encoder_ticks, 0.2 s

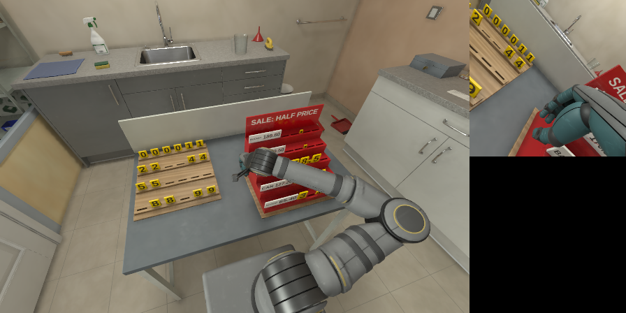R joints 89 79 107 138 -106 69 58, 440 -29 157, 10 -2 -100, 99 -4 10, 17, tips 12 24 105, 17 54 106, 4 54 105. Torso joints 504. Base. Head -17 46. Camera 17 135 698, 67 -20 -72, -28 -96 0
3063,2950,3268,3617,843,2835,2712,17,12,24,105,17,54,106,4,54,105,504,0,0,2048,1860,2569

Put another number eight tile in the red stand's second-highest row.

2912,2911,3219,3626,765,2865,2883,18,12,24,105,18,55,105,4,54,105,504,0,0,2048,1859,2569
